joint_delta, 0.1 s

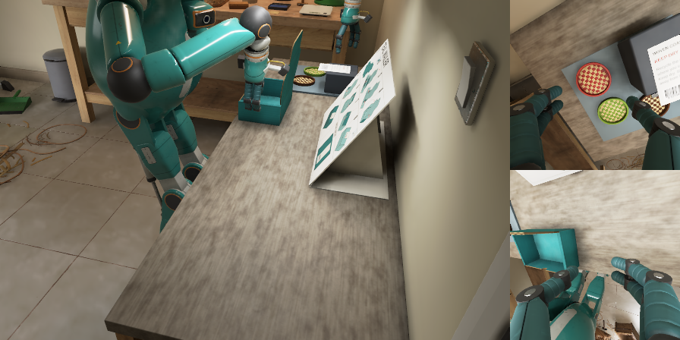R joints 41 65 -18 114 -86 96 -42, 390 -243 946, -6 38 -92, -1 -93 -38, 47, tips 0 -33 145, 12 31 146, -12 32 147. L joints 90 58 -83 53 -79 81 -105, 600 375 924, 0 -1 -100, -47 -88 0, 93, tips 0 55 147, 12 -55 147, -12 -55 147. Torso joints 476. Base. Camera 610 -1202 1383, -18 80 -57, 97 24 2

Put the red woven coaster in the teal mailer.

R500500500500500500500501t500500500i500500500m500500500 L500489498475497505472511t500506499i500496499m500496499
